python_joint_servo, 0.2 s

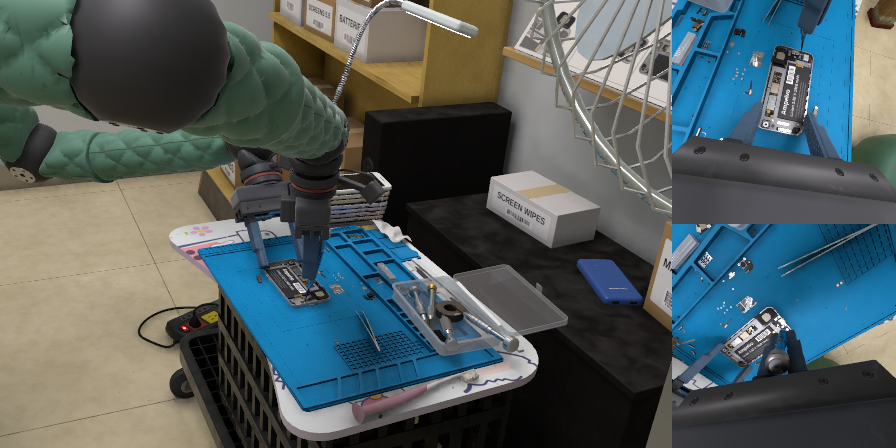R joints 90 24 -114 96 87 -66 78, 761 -8 68, 0 0 -100, -10 -99 0, 10. L joints 20 29 -28 106 61 -74 144, 729 104 24, 22 -64 -74, -94 -33 0, 57. Torso joints 439. Base. Camera 645 -1005 618, 14 89 -43, 99 -12 6
right.servo_j([1.571, 0.421, -1.983, 1.668, 1.520, -1.155, 1.360])
right.gripper.move(0.010)
left.servo_j([0.342, 0.501, -0.485, 1.857, 1.059, -1.284, 2.508])
left.gripper.move(0.057)
torso.move(0.439)
base.move(0.000, 0.000, 0.000)

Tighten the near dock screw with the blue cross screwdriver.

right.servo_j([1.570, 0.421, -1.983, 1.668, 1.520, -1.155, 1.363])
right.gripper.move(0.000)
left.servo_j([0.342, 0.500, -0.487, 1.856, 1.052, -1.283, 2.508])
